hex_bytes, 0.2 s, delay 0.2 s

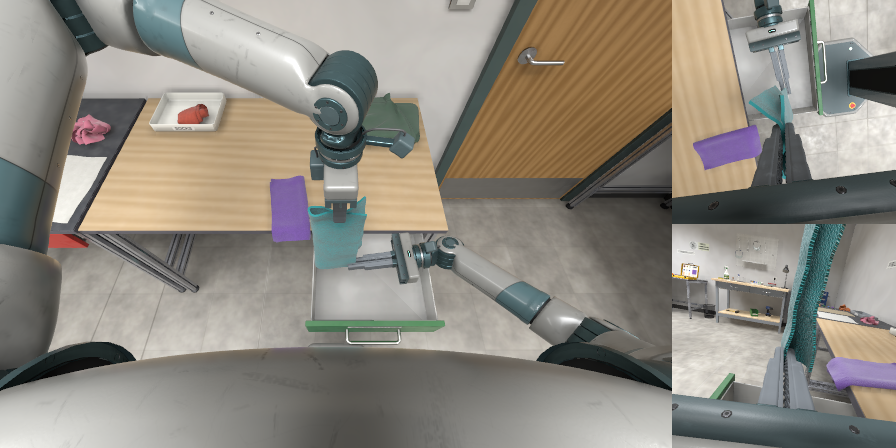R 42 697 276, -99 10 -9, -9 0 100, 3. L 7 457 286, 0 100 0, 1 0 -100, 5. Base. Head 0 60. Camera 1609, 0 87 50, 100 0 0

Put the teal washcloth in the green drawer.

7EC7E57E17E97FB839FE08007FB818800800800FFF800800800800800
